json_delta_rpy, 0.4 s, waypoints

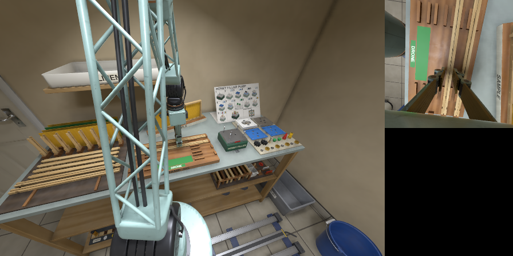R -120 -457 83, 0 0 -100, -2 -100 0, 25. Base. Head -106 37. Camera -44 126 629, -22 -77 -60, -96 27 0

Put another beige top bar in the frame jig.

{"arm": {"position": {"x": 153.7, "y": 21.1, "z": 2.5}, "rotation": {"roll": 0.2, "pitch": -0.4, "yaw": 0.0}}}
